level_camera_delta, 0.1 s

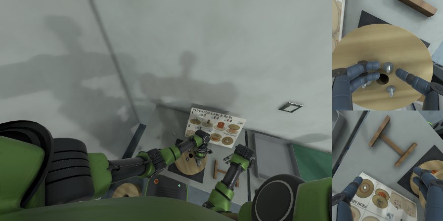R 464 845 180, 0 100 0, -90 0 -43, 112, tips 0 -65 145, 12 64 147, -12 64 147. L 221 910 195, 0 100 0, -1 0 -100, 29, tips 0 24 130, 12 -23 131, -12 -22 131. Base. Camera 1033, 0 83 56, 100 0 0

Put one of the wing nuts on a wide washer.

R500500500500500500501t500500500i500500500m500500500 L500472500500500500501t500500500i500500500m500500500
